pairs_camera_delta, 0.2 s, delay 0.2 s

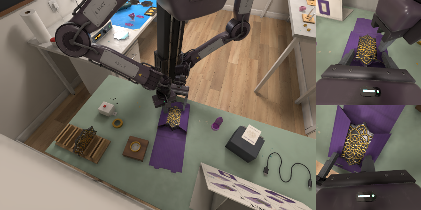R 41 31 839, 11 64 76, -95 30 -12, 0. L 94 10 851, -20 98 -8, -98 -19 11, 84. Base. Camera 757, -1 -57 -82

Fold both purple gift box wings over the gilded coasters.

R: position x=-1 y=+5 z=-26 rotation rx=-0.6 ry=-1.9 rz=-2.6 | L: position x=+0 y=+4 z=+6 rotation rx=+0.3 ry=+0.9 rz=-0.7 | base forward=+0 left=+0 turn_left=+0.0
